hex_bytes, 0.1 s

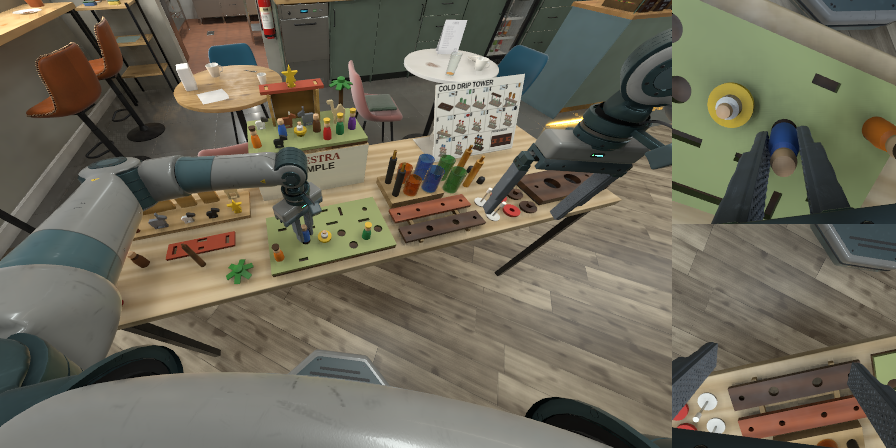R 396 359 309, 0 100 0, -99 0 11, 128. L -98 579 397, 1 100 0, -70 0 -72, 27. Base. Camera 639, 0 80 60, 100 0 0

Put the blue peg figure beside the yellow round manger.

80080080080080080000080080081D800800800DE8800800800
